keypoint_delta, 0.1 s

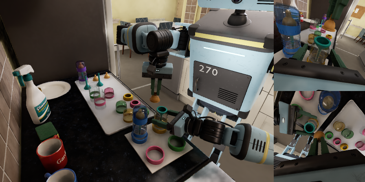R 80 340 560, 0 100 0, -99 0 14, 11. L 105 440 523, -75 21 63, 64 -1 77, 75. Base. Camera 516, 0 52 86, 100 -1 0

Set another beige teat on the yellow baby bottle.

R518495471496500503504500496 L499504500502511498502511498
